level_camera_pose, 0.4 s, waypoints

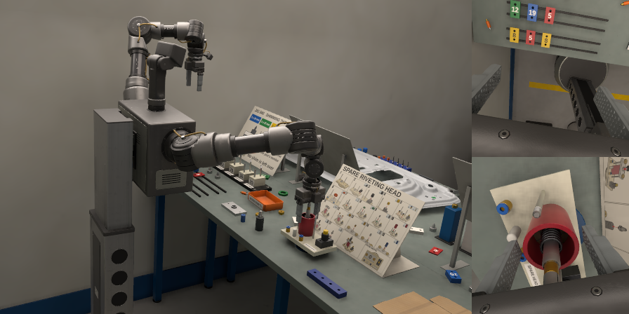R 336 853 1887, 0 100 0, 85 0 53, 72. L -158 499 2482, 0 100 0, 47 0 -88, 110. Base. Camera 961, 2 32 95, 100 -7 0
R584713722500600500585500553072 L461625870500600500547500412110 B500500500

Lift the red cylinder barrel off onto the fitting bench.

R584712722500600500585500553053 L461625871
